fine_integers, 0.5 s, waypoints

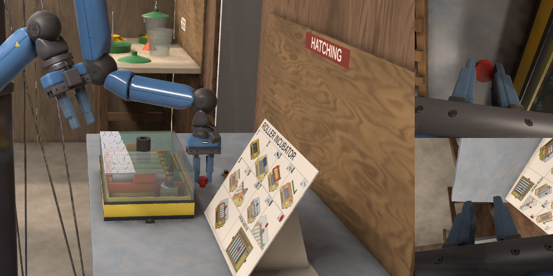R 428 -148 303, 44 8 -90, 25 94 21, 29. L 433 330 43, 10 -9 -99, -70 -72 -1, 26. Base. Camera 1508 -1223 710, -54 79 -28, 82 58 5
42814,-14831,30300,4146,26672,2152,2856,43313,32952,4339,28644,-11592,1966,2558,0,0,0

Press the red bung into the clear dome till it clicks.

42785,-14845,30312,4145,26671,2155,2856,41649,31169,17960,29259,-10109,2171,0,-2,-5,0
